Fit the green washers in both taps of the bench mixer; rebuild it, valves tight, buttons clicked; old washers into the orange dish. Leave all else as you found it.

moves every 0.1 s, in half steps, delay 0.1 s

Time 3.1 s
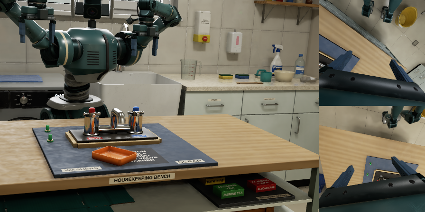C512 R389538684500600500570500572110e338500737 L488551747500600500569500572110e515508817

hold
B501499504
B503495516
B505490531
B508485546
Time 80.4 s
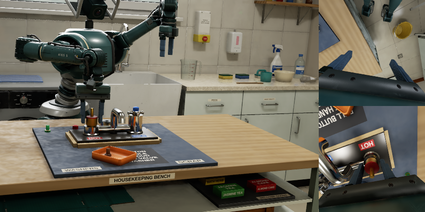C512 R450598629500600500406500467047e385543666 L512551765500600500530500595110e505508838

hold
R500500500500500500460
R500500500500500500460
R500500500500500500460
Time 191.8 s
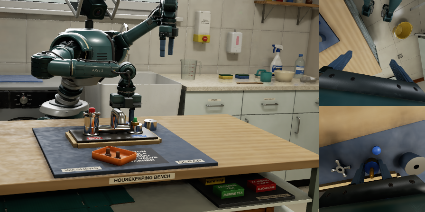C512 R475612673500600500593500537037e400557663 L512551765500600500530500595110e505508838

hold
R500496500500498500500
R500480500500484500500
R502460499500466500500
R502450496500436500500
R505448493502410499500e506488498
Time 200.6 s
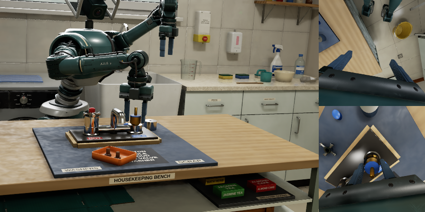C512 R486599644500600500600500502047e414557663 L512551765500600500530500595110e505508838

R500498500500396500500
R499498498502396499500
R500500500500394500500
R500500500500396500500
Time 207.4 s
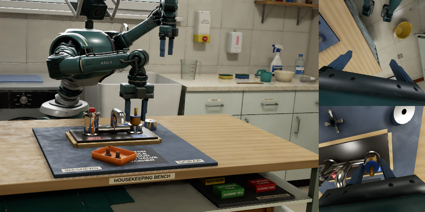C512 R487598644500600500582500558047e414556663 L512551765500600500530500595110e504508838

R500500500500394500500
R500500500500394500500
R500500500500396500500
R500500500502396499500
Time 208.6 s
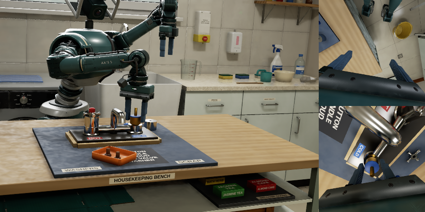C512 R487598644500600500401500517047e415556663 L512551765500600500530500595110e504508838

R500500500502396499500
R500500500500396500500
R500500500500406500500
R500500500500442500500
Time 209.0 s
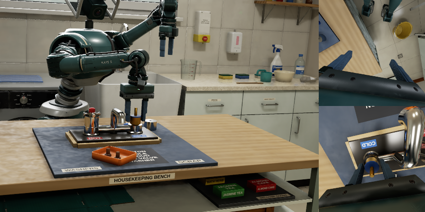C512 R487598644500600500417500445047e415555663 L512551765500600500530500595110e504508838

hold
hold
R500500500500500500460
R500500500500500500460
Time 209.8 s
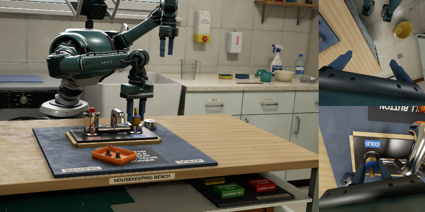C512 R487598644500600500422500438037e415555663 L512551765500600500530500595110e505508838

R500500500500544500500
R500500500500572500500
R500500500500592500500
R500500500498604501500e497496500
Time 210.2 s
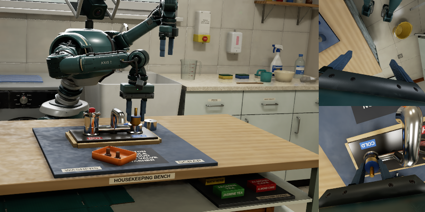C512 R487598644500600500402500482037e415556663 L512551765500600500530500595110e505508838

R500500500498608501500
R500500500498608501500
R500500500498608501500
R500500500498610501500
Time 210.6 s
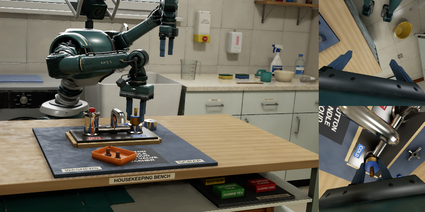C512 R487598644500600500419500558037e414555663 L512551765500600500530500595110e504508838

R500500500500610503500
R500500500501608502500e504496499
R500500500500608500500
R500500500500608500500
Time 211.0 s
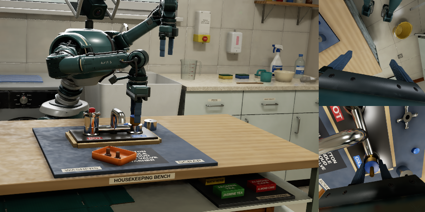C512 R487598644500600500487500599037e414555663 L512551765500600500530500595110e504508838

R500500500501608502500
R500500500500610503500
R500500500498610501500
R500500500498608501500e497496500
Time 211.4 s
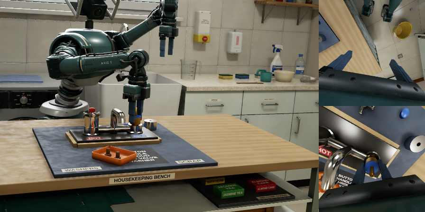C512 R487598644500600500563500578037e414556663 L512551765500600500530500595110e504508838

R500500500498608501500
R500500500498608501500
R500500500498608501500
R500500500498610501500
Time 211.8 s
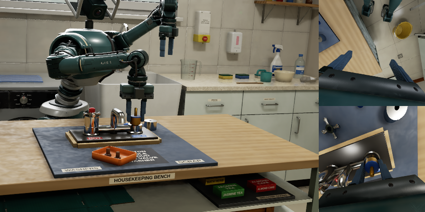C512 R487598644501600500600499508037e414556663 L512551765500600500530500595110e504508838

R500500500500610503500
R500500500500608503500e503498500
R500500500500608503500
R500500500500580503500
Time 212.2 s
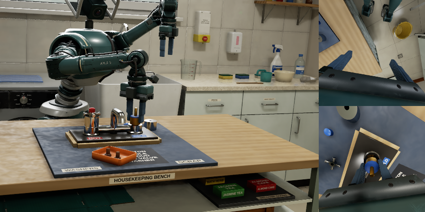C512 R487598644501600500574499433037e414556663 L512551765500600500530500595110e504508838

R500500500500538503500
hold
hold
R500500500501500502510
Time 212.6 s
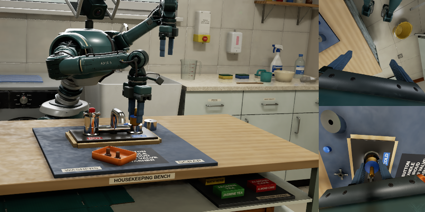C512 R487598644501600499562499422037e414556663 L512551765500600500530500595110e505508838

hold
hold
hold
hold
R500500500500472500500
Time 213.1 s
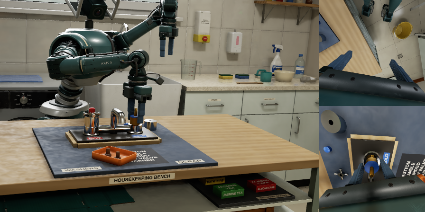C512 R487598644500600500562500422047e415556663 L512551765500600500530500595110e505508838

R500500500500430500500
R500500500502404499500
R500500500502396499500e499492498
R499500498500394500500
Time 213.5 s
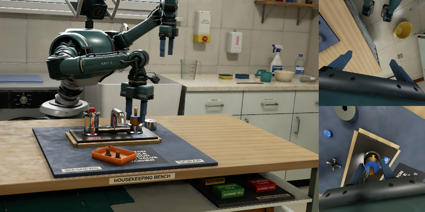C512 R487598644500600500593500464047e414556663 L512551765500600500530500595110e505508838

R500500500500394500500
R500500500500396500500
R500500500502396499500
R500500500502396499500
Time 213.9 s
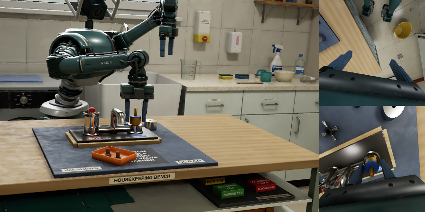C512 R487598644500600500591500541047e414556663 L512551765500600500530500595110e504508838

R500500500500394500500
R500500500500394500500
R500500500500396500500e502494499
R500500500500396500500
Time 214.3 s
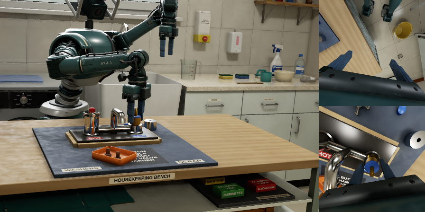C512 R487598644500600500536500593047e414556663 L512551765500600500530500595110e504508838

R500500500500396500500
R500502500500394500500
R500500500500394500500
R500500500502396499500
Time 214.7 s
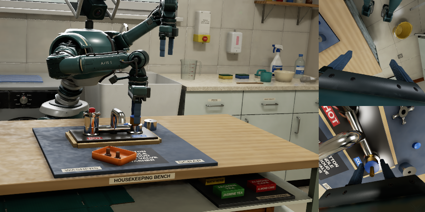C512 R487598644500600500459500591047e414556663 L512551765500600500530500595110e504508838

R500500500502396499500e502494499
R500500500500396500500
R500500500500394500500
R500502500500394500500
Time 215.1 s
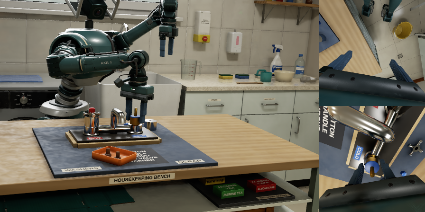C512 R487598644500600500407500536047e414555663 L512551765500600500530500595110e505508838

R500500500502396499500
R500500500502396499500
R500500500500396500500e497496500
R500500500500422500500
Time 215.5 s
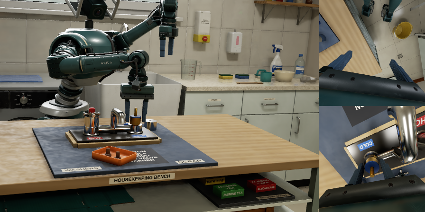C512 R487598644500600500409500459047e415555663 L512551765500600500530500595110e505508838

R500500500500464500500
hold
R500500500
R500500500500500500460
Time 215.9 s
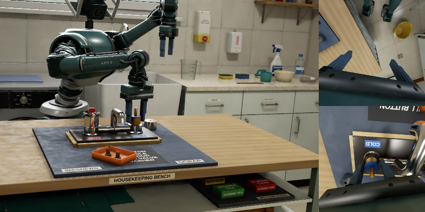C512 R487598644500600500422500437047e415555663 L512551765500600500530500595110e504508838

R500500500500500500460
R500500500500500500460
R500500500500500500462
hold
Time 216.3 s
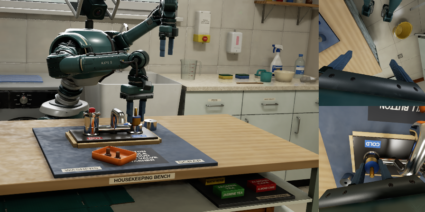C512 R487598644500600500422500437037e415555663 L512551765500600500530500595110e504508838

R500500500500518500500
R500500500500544500500
R500500500500570500500
R500500500500590500500
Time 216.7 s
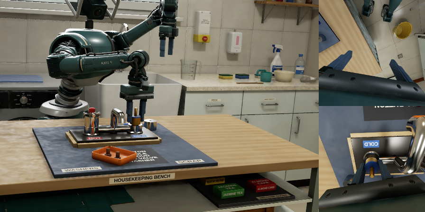C512 R487598644500600500410500456037e414555663 L512551765500600500530500595110e504508838

R500500500498600501500
R500500500498602501500e502494499
R500500500498602501500
R500500500498604501500
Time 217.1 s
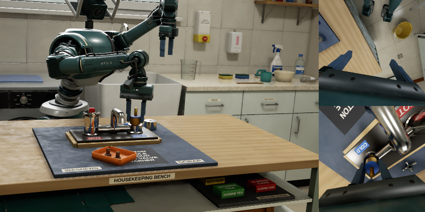C512 R487598644500600500404500528037e414555663 L512551765500600500530500595110e504508838

R500500500498604501500
R500500500498602501500
R500500500501602502500
R500500500500604500500
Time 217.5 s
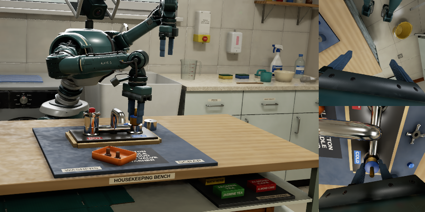C512 R487598644500600500450500587037e414556663 L512551765500600500530500595110e504508838

R500500500500604500500e502496499
R500500500501604502500
R500500500498604501500
R500500500498602501500
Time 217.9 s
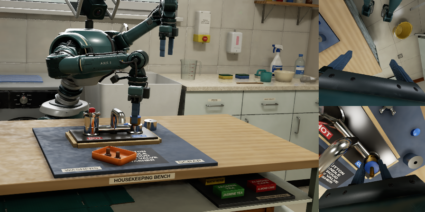C512 R487599644500600500526500597037e414556663 L512551765500600500530500595110e505508838

R500500500498602501500
R500500500498604501500
R500500500498604501500e504498499
R500500500500602503500
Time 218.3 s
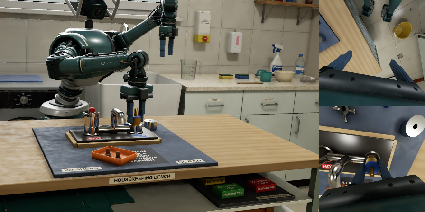C512 R487599644501600500586499551037e414556663 L512551765500600500530500595110e505508838

R500500500500602503500
R500500500498604501500
R499500498500596503500e504494499
R500500500500584503500
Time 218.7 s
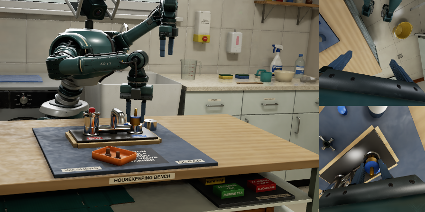C512 R487599644501600500598499478037e414556663 L512551765500600500530500595110e504508838

R500500500500572503500
R500500500500562503500
R500500500500556503500
R500500500500552503500
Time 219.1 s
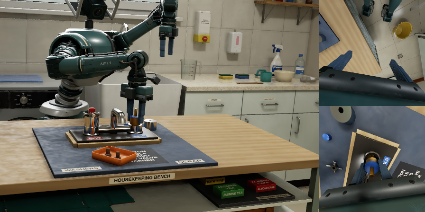C512 R487599644501600500574499433037e414556663 L512551765500600500530500595110e504508838

R500500500501548502500
R500500500501544502500
R500500500501532502500
R499500498500518500500
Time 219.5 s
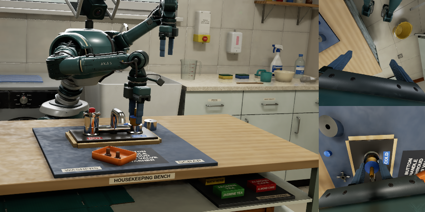C512 R487599644500600500549499413037e414556663 L512551765500600500530500595110e505508838

hold
hold
R500500500501502502528
hold
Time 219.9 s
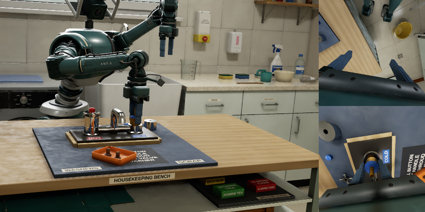C512 R486599644500600500546499411037e414557663 L512551765500600500530500595110e505508838

hold
hold
hold
hold
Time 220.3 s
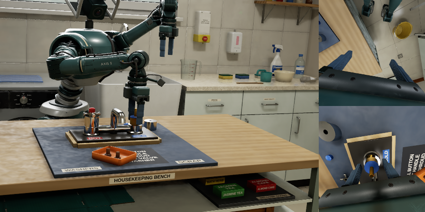C512 R486599644500600500545500411066e415557663 L512551765500600500530500595110e505508838

hold
hold
R500492500500496500500
R500470500500484500500
R501446502500470500500
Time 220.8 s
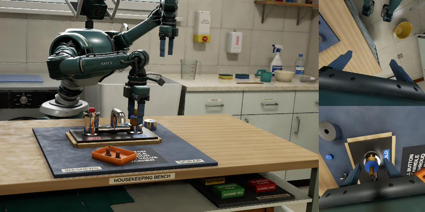C512 R486596644500600500550500413065e415556663 L512551765500600500530500595110e505508838

R501426502500456500500
R505422509500446500500
R515446539502434499500e517482504
R526478570500426500500e514490504
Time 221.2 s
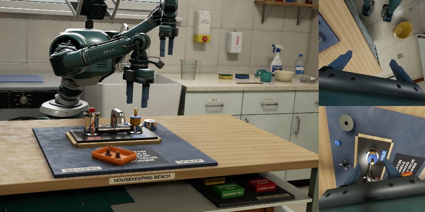C512 R488581648500600500579500439065e419552663 L512551765500600500530500595110e505508838

R533508588500428500500e515502503
R535528594500434500500e521510503
R534538592501436502500
R532544586501434502500
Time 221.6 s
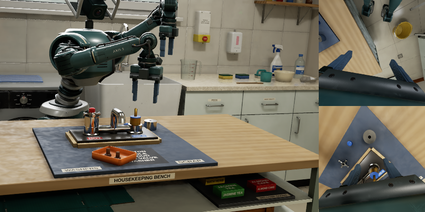C512 R495586667500600499599500487065e423553664 L512551765500600500530500595110e504508838

R527562572502432499500
R519576553502434499500
R509570526503452500500
R504552507500472500500
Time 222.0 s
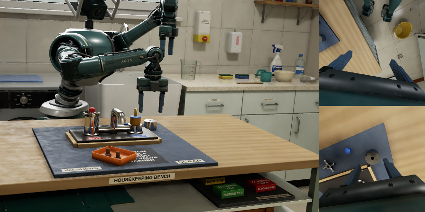C512 R499600679500600500595500532065e426559665 L512551765500600500530500595110e504508838

R500526500500488500500
hold
hold
R500500500
hold
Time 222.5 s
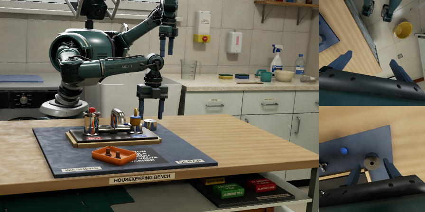C512 R499603679500600500593500538065e426560665 L512551765500600500530500595110e504508838

R500512500
R500528497
R500536497
R500532500
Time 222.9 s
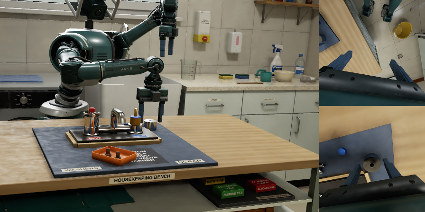C512 R499608679500600500593500537065e425561665 L512551765500600500530500595110e504508838

R500522500
hold
hold
R500498500500500500460
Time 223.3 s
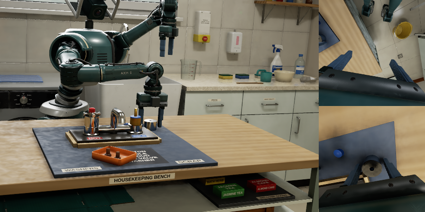C512 R499611679500600500593500537065e425562665 L512551765500600500530500595110e504508838

R500498500500500500460
R500500500500500500460
R500500500500500500460
R500500500500500500460
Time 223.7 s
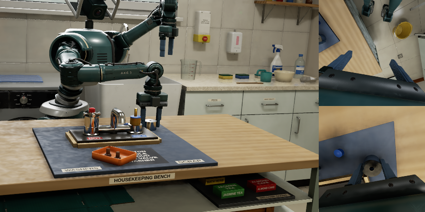C512 R499611679500600500593500537049e425562665 L512551765500600500530500595110e504508838

R500500500500500500490
R500500500500500500490
R500486500500500500490
R500462500
R499436496e500472497
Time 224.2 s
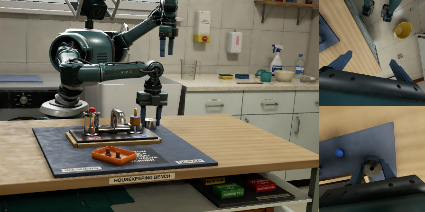C512 R499607679500600500593500537048e425561665 L512551765500600500530500595110e504508838

R495416485
R490410469500500500500
R482416455
R476430439
